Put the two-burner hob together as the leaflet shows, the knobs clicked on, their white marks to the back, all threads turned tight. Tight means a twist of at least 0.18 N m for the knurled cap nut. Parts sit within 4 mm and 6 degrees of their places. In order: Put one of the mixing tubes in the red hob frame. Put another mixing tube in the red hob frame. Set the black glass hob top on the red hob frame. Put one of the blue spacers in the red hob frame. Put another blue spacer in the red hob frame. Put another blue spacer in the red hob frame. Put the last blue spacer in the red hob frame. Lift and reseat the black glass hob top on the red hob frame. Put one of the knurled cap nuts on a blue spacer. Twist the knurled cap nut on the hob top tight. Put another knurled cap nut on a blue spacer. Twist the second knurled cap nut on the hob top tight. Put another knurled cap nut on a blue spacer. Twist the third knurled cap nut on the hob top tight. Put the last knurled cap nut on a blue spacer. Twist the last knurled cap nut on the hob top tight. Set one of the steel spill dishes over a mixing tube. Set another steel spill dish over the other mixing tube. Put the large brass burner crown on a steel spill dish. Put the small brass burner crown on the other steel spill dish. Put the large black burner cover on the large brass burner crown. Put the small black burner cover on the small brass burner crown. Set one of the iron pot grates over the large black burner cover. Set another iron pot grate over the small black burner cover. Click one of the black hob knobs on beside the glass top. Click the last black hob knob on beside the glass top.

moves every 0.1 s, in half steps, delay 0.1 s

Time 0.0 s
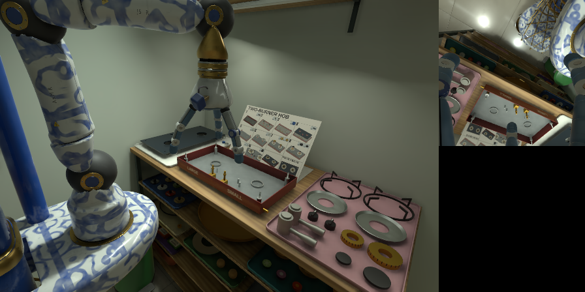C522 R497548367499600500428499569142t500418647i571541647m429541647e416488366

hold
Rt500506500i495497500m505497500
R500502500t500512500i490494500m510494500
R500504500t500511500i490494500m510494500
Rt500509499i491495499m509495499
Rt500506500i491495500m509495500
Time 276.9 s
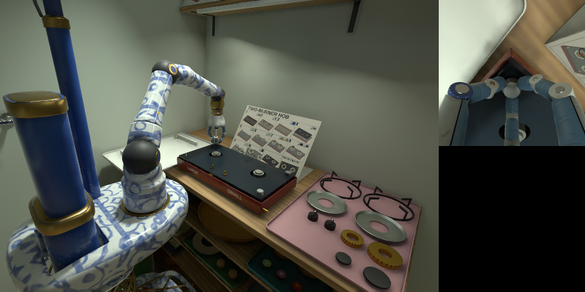C522 R502609527500600500583500444020t500482646i516509645m485509645e451519469

R501498498502584501500
R501500498502600501500
R501500498500602500500
R501498498500602500500
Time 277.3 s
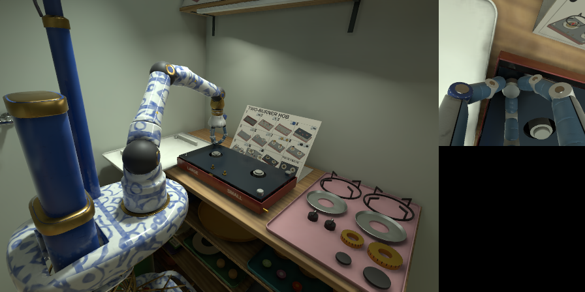C522 R502609527500600500526500403020t500482646i515508645m484508645e447521472

R501500498500596500500t500509496i491495495m509494495
R501500498500560500500t500503499i497498499m503498499
Rt500499500i501500500m500501500
Rt500499500i501501500m499501500
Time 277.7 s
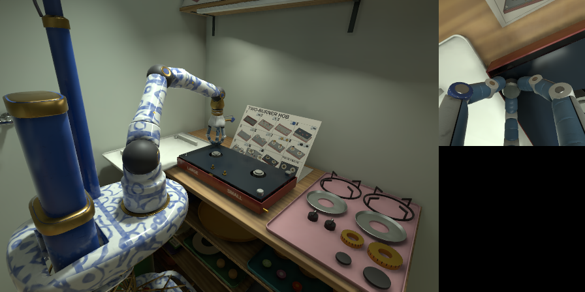C522 R502609527500600500480500402022t500480646i516509645m483509646e445523473

Rt500499500i502501500m499501500
R500500500t500498500i502501500m499501500
Rt500497500i503501500m498501500
Rt500497499i502501500m498501499
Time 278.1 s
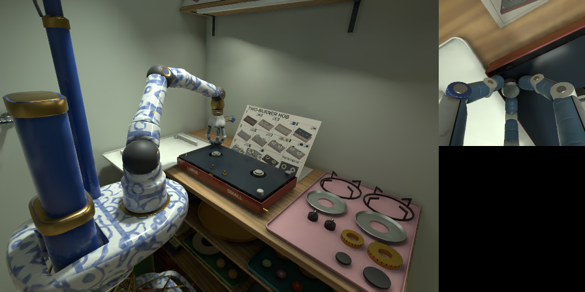C522 R502610527500600500480500402026t500478646i518510645m481510646e445523473

hold
Rt500498500i502501500m499501500
R500500500501494498500i502502501m499502501
R500500500500458500500i502502501m498502501
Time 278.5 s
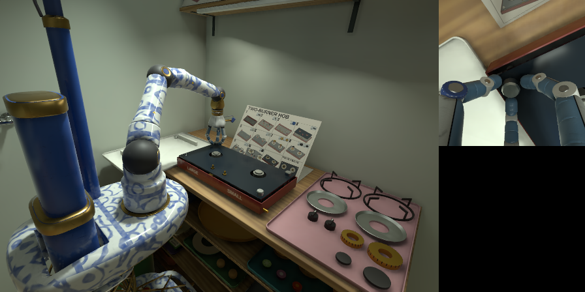C522 R502610527500600500487500401032t500475646i521512646m479512646e445523473

R498500499500418500500e511490491
R500500500500402500500i501501501m499501501
R500498500498400499500
R501498498498400499500i501500500
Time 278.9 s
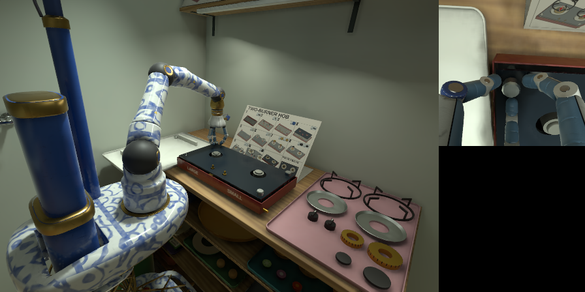C522 R502610527500600500549500413035t500475646i522513647m478513646e448520471

R500500500499400502500
R500500500499400502500
R500500500500400500500
R500498500498400499500
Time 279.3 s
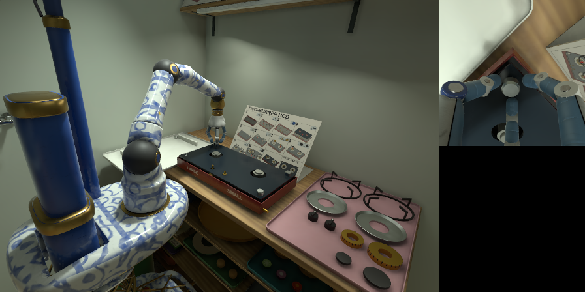C522 R502610527500600500596500473035t500475646i522513646m478513647e453518467

R500500500498400499500
R500500500500400500500
R501500498499402502500e516496492
R501500498497400500500
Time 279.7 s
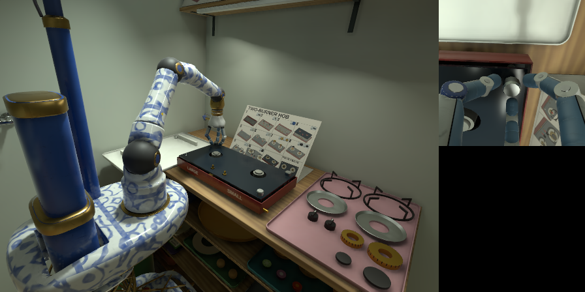C522 R502610527500600500588500548035t500475646i522513646m478513647e457516465

R499500502498400499500
R500498500498400499500
R500498500497400500500
R500500500499400502500
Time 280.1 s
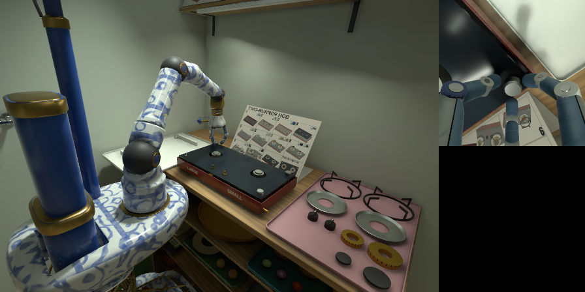C522 R502609527500600500529500596035t500475646i522513646m478513647e462515463

R500500500500400500500
R500500500498400499500
R500500500497402500500
R500500500497400500500
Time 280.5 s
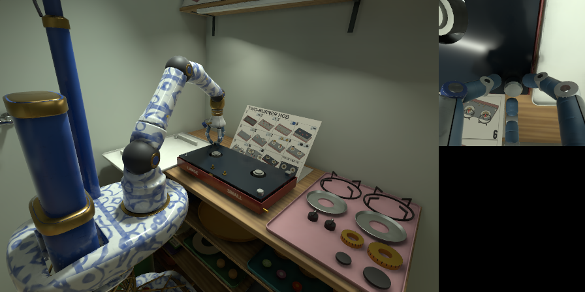C522 R502610527500600500454500589035t500475646i522513646m478513647e467515460

R500500500498400499500
R498500499500400500500
R500500500499400502500
R500500500497400500500e514502495
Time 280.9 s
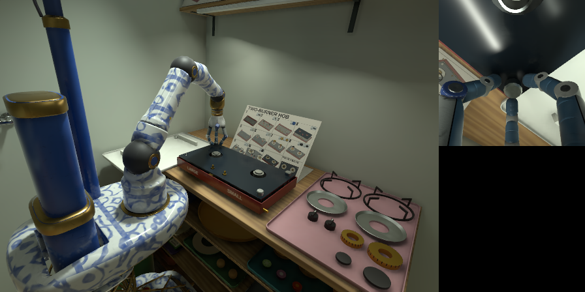C522 R502610527500600500405500531035t500475646i522513646m478513647e472515458

R500500500498400499500t500502500i498499500m502498500
R500500500498400499500t500507500i493496500m507496500
R500500500498408499500t500511500i490494500m511494500
R500500500500444500500t500511500i490494500m510494500
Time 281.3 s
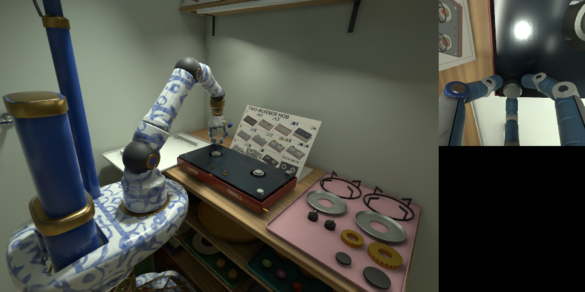C522 R502610527501600500410500457023t500481646i517510647m482510647e475515456

Rt500499499i498499498m503498497
R501500498500498500500t500502496i493496494m509496493
Rt500508494i487493491m516493490
Rt500509495i487492492m516493491
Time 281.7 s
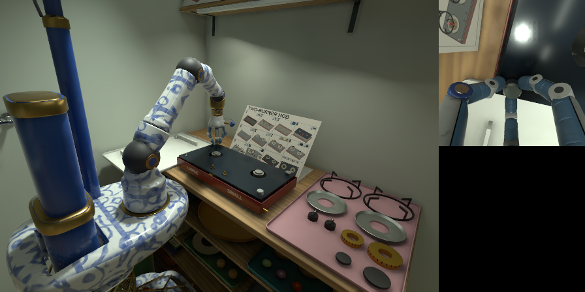C522 R502610527500600500414500450020t500483645i515509645m483509646e476515456

Ri488493493
R500496500500508500500t500503498i493496496m510496495
R500498500500542500500t500503499
R500500500502580501500
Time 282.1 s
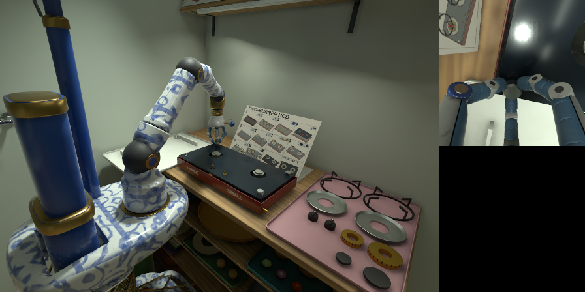C522 R502610527500600500407500463020t500483644i516508645m483509646e475515456

R500498500502598501500t500505498i492496496m511496495
R501498498502600501500t500506497i490495495m512495494
R500500500501600498500t500507497i488494494m513494493
R500500500501600498500t500507497i487494494m514493493
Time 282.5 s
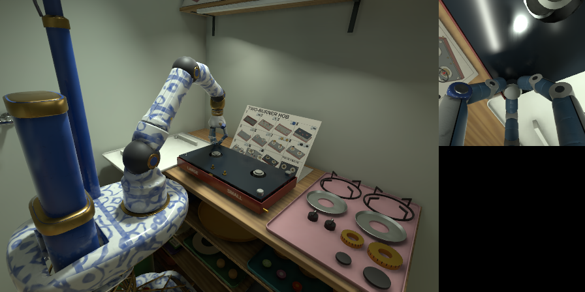C522 R502610527500600500411500546019t500483644i516508645m484509645e471515458

R500498500502600501500
R500498500502600501500
R500498500502600501500i487495493e473502513
R500500500503600500500
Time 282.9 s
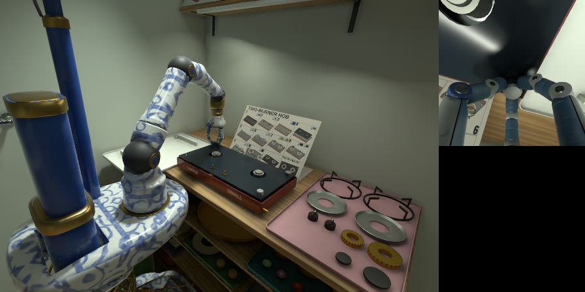C522 R502610527500600500469500595019t500483644i516508645m484509645e466515461

R502500501501600498500
R503498500500602500500
R503498500502600501500
R503500500503600500500
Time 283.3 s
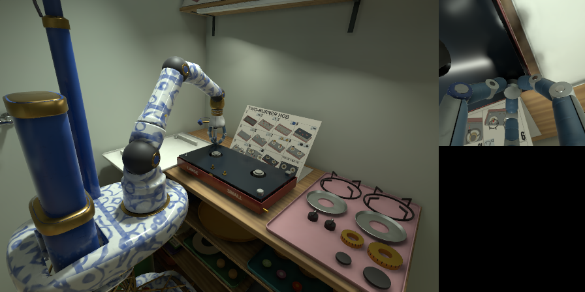C522 R502609527500600500536500593019t500483645i516507645m484509645e461515463

R503500500503600500500
R501500498502600501500i486497494m512493494
R503500500500600500500
R503500500500600500500
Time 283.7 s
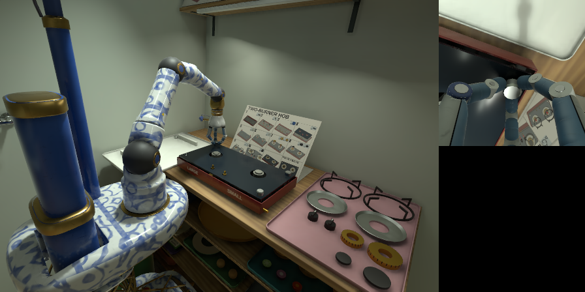C522 R502610527500600500591500541019t500483645i516507645m484508645e457516465

R503500500503600500500
R501500498501600498500e474508516
R501500498500600500500
R502500497502600501500
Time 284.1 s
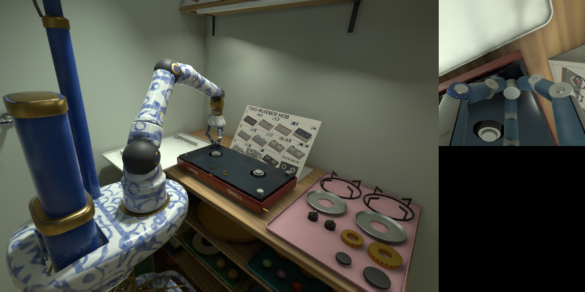C522 R502610527500600500594500466019t500483645i515508645m483508646e452518468

R502500497502600501500
R501500498500600500500t500509496i488496495m514494493
R501500498500600500500
R501500498500600500500
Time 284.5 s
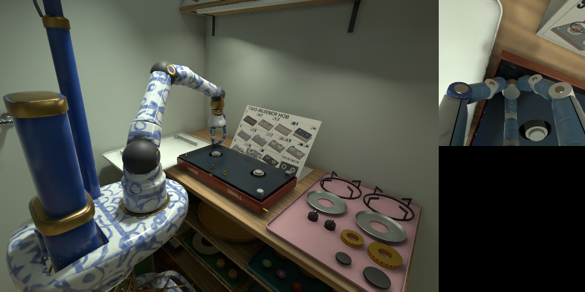C522 R502610527500600500543500410019t500483645i515508645m483508646e448520471

R501498498500600500500e474516516
R500500497500594500500t500506497i491497496m511496495
R498500499500558500500t500502499i497499499m504498499
R498500499500512500500t500499500i501500500m499500500
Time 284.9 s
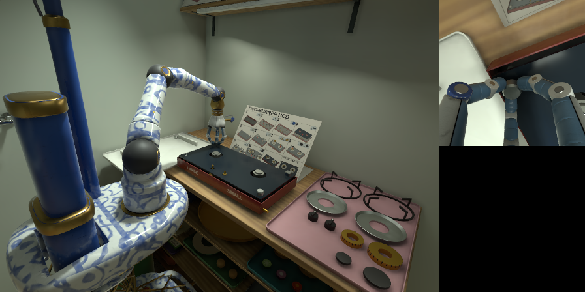C522 R502610527500600500480500402020t500482645i515508645m483508646e444523474

R498500499500458500500t500499500i501501500m499501500
R500500500498418499500t500498500i501501500m499501500
R501500498498402499500t500498500i502502500m498501500
R500500500500398500500t500497500m498501500
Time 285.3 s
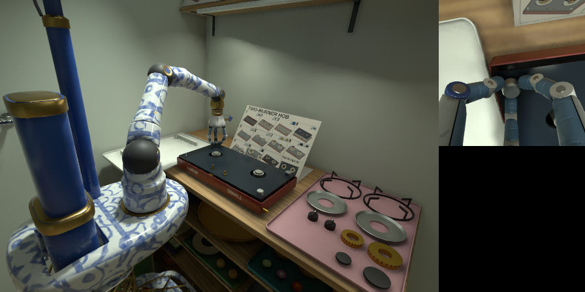C522 R502610527500600500532500405025t500479645i518509645m481509646e447521472

R500500500500400500500
R500498500498400499500
R500498500498400499500t500499501i502502501m498502500e515492489
R500500500499400502500t500498501i503502501
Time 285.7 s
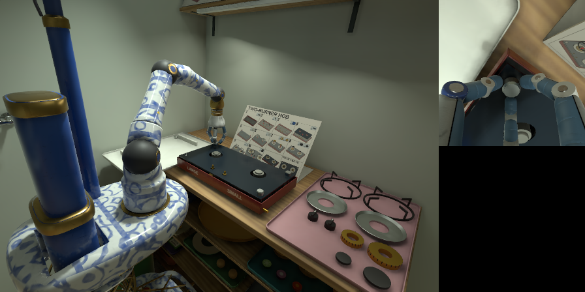C522 R502610527501600500589500454029t500477645i519510646m479510646e451518469

R501500498499400502500t500498501i503502501m498502500
R500500500500400500500m499502500
R500500500498400499500t500499500
R500500500498400499500i501501500
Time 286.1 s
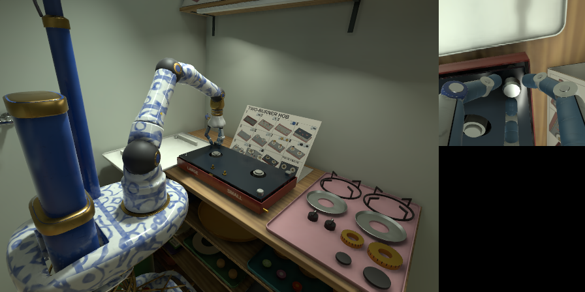C522 R502610527501600500592500539034t500475646i522512646m478513646e456516466

R500500500499400502500t500499500
R500498500497398500500
R500498500498400499500
R500500500500400500500e514496491
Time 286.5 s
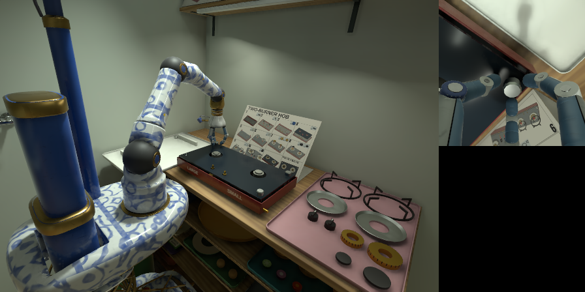C522 R502610527500600500547500588035t500475646i522513646m478513646e461515463

R501500498497400500500
R500500500497402500500
R500500500498400499500
R500500500500398500500
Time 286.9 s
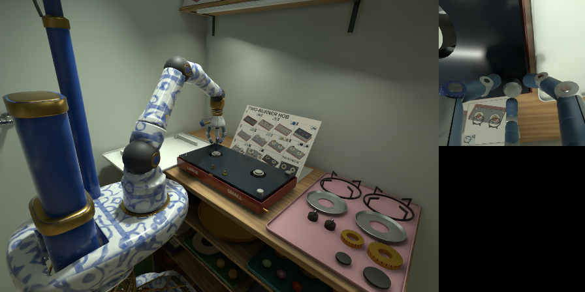C522 R502610527500600500471500596035t500475646i522513646m478513646e465515461

R500500500499400502500
R500500500498402499500
R500500500498400499500
R500498500498400499500
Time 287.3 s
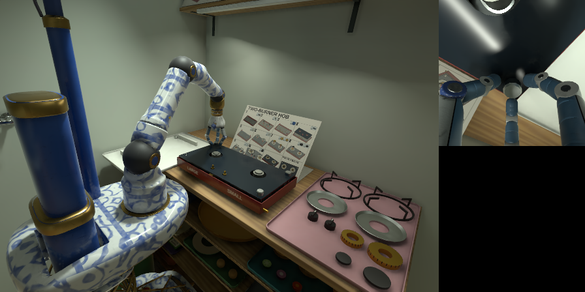C522 R502610527500600500412500548035t500474646i522513646m478513646e470515459

R501500498498402499500
R500500500497402500500t500502500i498499500m502499500
R500500500497400500500t500507500i493496500m507496500
R500500500499406502500t500511500i490494500m510494500
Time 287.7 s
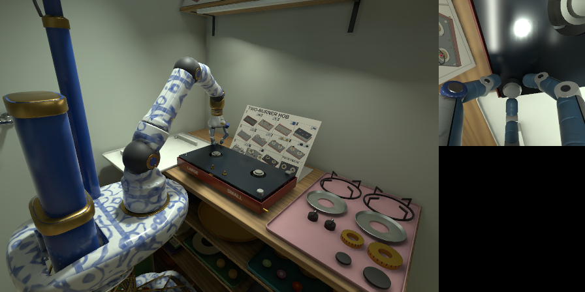C522 R502610527500600500404500473031t500477646i521512647m480512647e475515457

R500500500500442500500t500511500i490494500m510494500
Rt500501499i497498498m503498498
Rt500504496i492495494m509495494
Rt500510494i486491491m515493491
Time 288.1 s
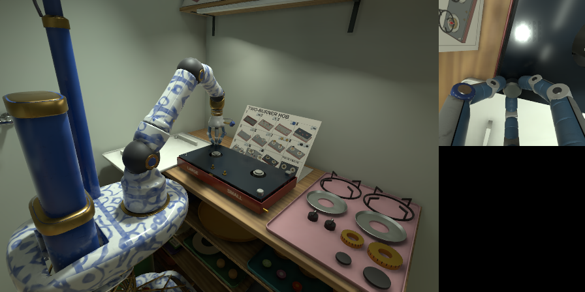C522 R502610527500600500414500450020t500482646i516509646m484508646e476515456

Rt500507496i490494494m511495494
Rt500506497i491494495
R501498498500508500500e490498503
R501498498500542500500m511496495
R501498498502580501500i490494495
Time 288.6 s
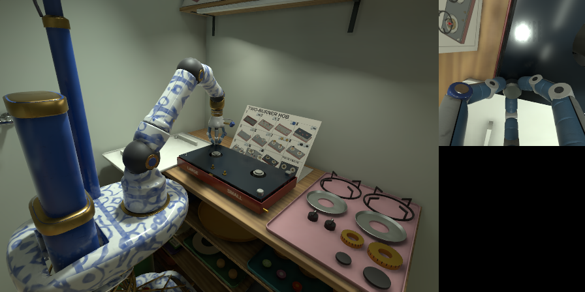C522 R502610527500600500407500462020t500482645i516509646m484509646e475515457

R501498498502598501500m511495495
R501496498501602498500t500508497i487494494m512493494
R500496500501600498500t500510496i486493493m514492493
R498496499502600501500i485492492m514491492
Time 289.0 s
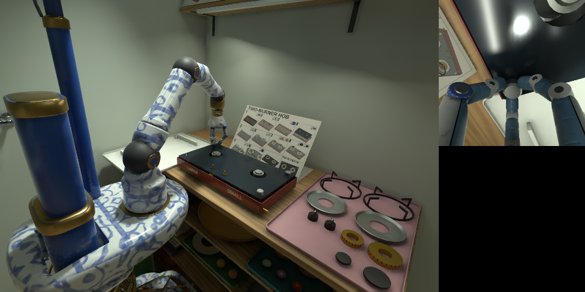C522 R502610527500600500404500528020t500482645i516509646m485509646e470515459

R501496498502600501500
R500496500503600500500
R500496500503600500500
R500496500502602501500
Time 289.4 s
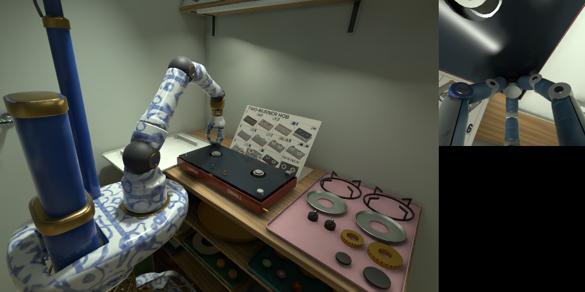C522 R502610527500600500451500587019t500483646i516508646m485509646e466515460

R500496500502600501500e475502514
R500496500502600501500
R500496500501600498500t500510495i484494491
R500496500501600498500
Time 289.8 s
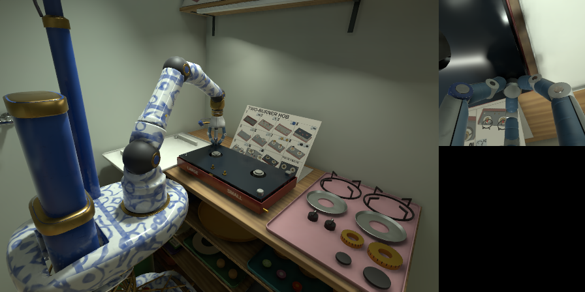C522 R502610527500600500527500596019t500482646i516508646m485508646e461515463

R500496500502600501500
R500496500502600501500
R501496498501600498500
R501496498501600498500
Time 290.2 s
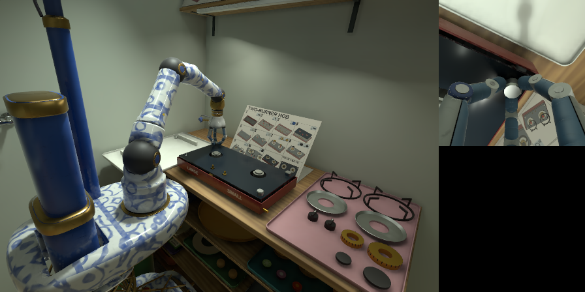C522 R502610527500600500591500541019t500482645i516509646m485508646e457516466

R501494498503600500500
R500494500503600500500
R500494500501600498500e474510516
R501494498500602500500
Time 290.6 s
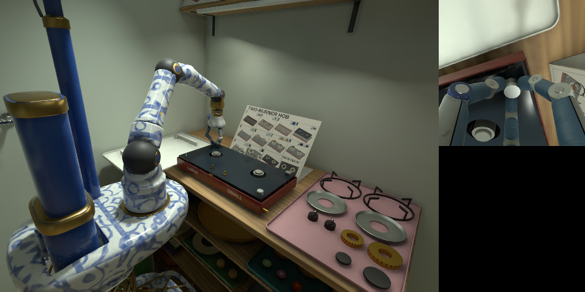C522 R502610527500600500597500475019t500482645i516509646m485508646e452518468

R501494498503602500500
R501494498503600500500
R501494498500600500500i485493492m515494492
R501494498500600500500
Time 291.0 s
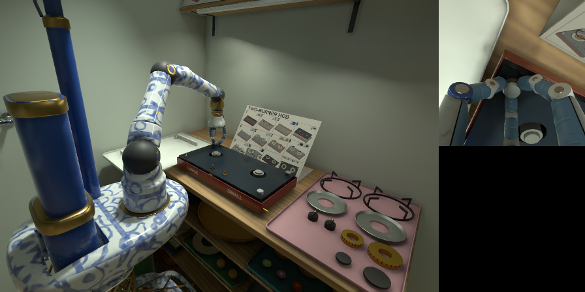C522 R502610527500600500543500410019t500482645i516509646m485508646e448521471

R501494498501600498500
R501494498501592498500t500508496i489495494m511495494
R501494498500558500500t500503499i496498498m504498498e485512511
R502496497500520500500t500499500i501500500m499500500
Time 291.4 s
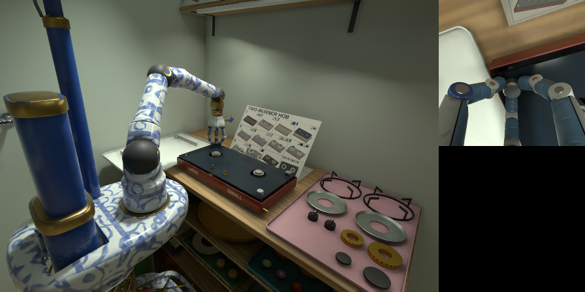C522 R502610527500600500481500402020t500482646i516509646m484509646e444523474

Rt500499500i501501500m499500500
Rt500498500i502501500m499501500
Rt500498500i502501500m499501500
Rt500497499i503502500m498502499
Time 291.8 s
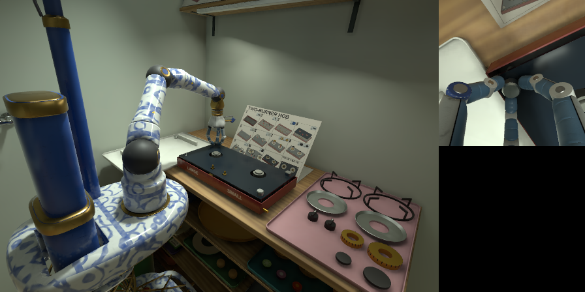C522 R502610527500600500480500402026t500479646i518510646m481510647e444523474

Rm498502499
hold
Rt500499500i502501500m498502500
R500500500500494500500t500498501i502501500
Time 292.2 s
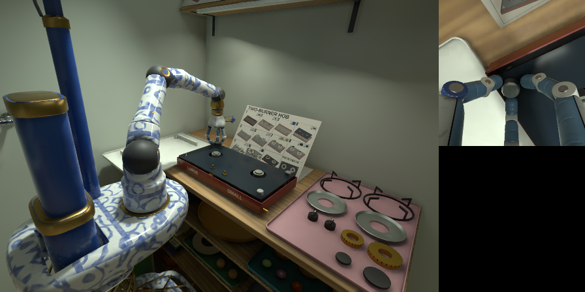C522 R502610527500600500480500402030t500477645i520511646m479511646e444523474

R500500500500458500500m499501501
R500500500500418500500i501501501m499501501
R500498500498402499500
R500498500498400499500
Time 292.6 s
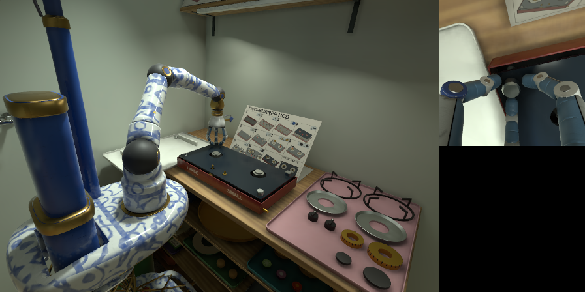C522 R502610527500600500522500402034t500475646i522512646m478513647e447521472

R500500500500400500500
R501500498499400502500
R500498500497398500500
R500498500498400499500
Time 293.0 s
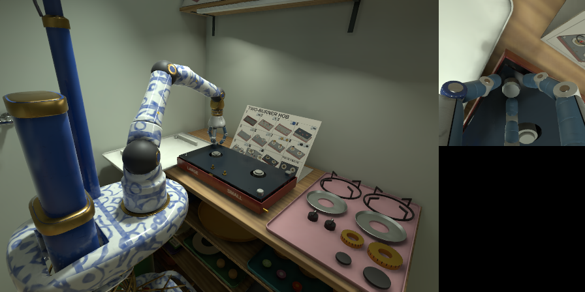C522 R502610527500600500589500455035t500475646i522513647m478513647e452518469

R500500500500400500500e515492489
R500500500500400500500
R500500500498400499500
R501498498497400500500
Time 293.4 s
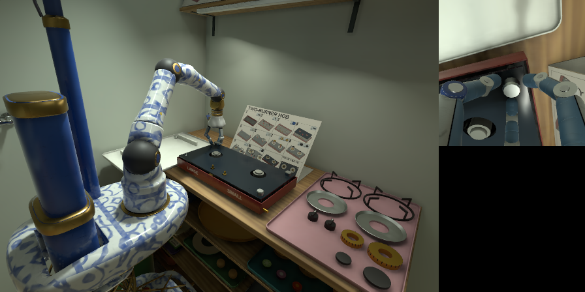C522 R502610527500600500598500521035t500475646i522513647m478513647e456516466

R500500500497400500500
R500500500500400500500
R500500500500400500500
R500500500497400500500
